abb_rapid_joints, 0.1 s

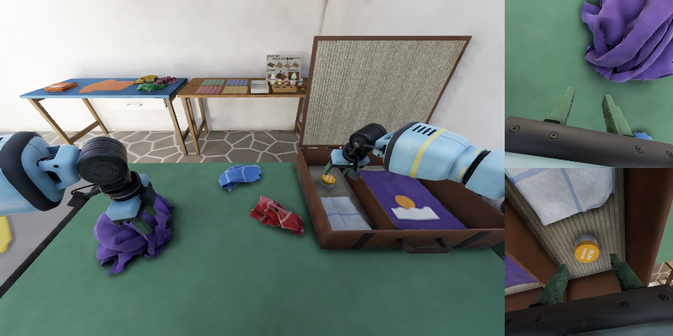R joints 111 42 -103 71 -96 61 -145, 660 -332 923, 33 1 -94, 3 100 2, 66. L joints 122 60 -106 120 92 -82 -20, 416 279 970, -1 0 -100, 98 19 -1, 44. Torso joints 454. Base. Head 0 41. Camera 169 0 1377, 75 0 -66, 0 -100 0
T_ROB_R: MoveAbsJ [110.5,42.1,-103.0,71.5,-95.9,60.6,-145.2], vmax, fine, tool0;
T_ROB_R: g_MoveTo 65.7;
T_ROB_L: MoveAbsJ [121.8,59.9,-105.8,120.2,92.0,-82.2,-19.9], vmax, fine, tool0;
T_ROB_L: g_MoveTo 44.5;
Set_torso [454.2];
Set_base [0.0,0.0,0.0];
Set_head [-0.1,41.4];

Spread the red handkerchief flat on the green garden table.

T_ROB_R: MoveAbsJ [116.5,43.1,-104.1,75.7,-91.5,68.0,-140.4], vmax, fine, tool0;
T_ROB_R: g_MoveTo 59.7;
T_ROB_L: MoveAbsJ [122.0,59.9,-105.7,120.3,92.1,-82.3,-19.9], vmax, fine, tool0;
Set_base [0.1,0.0,0.0];
Set_head [-0.1,41.5];
